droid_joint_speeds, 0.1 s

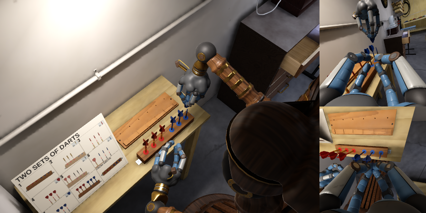R joints 3 0 -10 112 13 -110 147, 517 -122 204, -1 22 -98, -70 -70 -15, 4, tips 0 -12 178, 12 0 178, 0 12 179, -12 0 179. L joints 10 -22 4 82 101 -78 -3, 420 65 144, 50 -87 3, -77 -43 47, 24, tips 0 22 179, 22 1 179, 0 -22 179, -22 0 179. Torso joints 712. Base. Camera 46 575 1431, 37 -40 -84, -70 -71 3

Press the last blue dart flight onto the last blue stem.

[-0.13, 0.02, -0.14, -0.19, -0.57, 0.08, 0.12, 1.00, 0.000, 0.000, 0.000, 0.000, 0.000, 0.000, 0.010, 0.008, 0.011, 0.000, -0.010, 0.000, 0.08, -0.03, -0.10, -0.20, 0.11, 0.22, 0.50, 0.88, 0.000, 0.000, 0.000, 0.000, 0.000, 0.000, 0.000, 0.000, 0.000, 0.000, 0.000, 0.000, 0.001, 0.000, 0.000, 0.00]
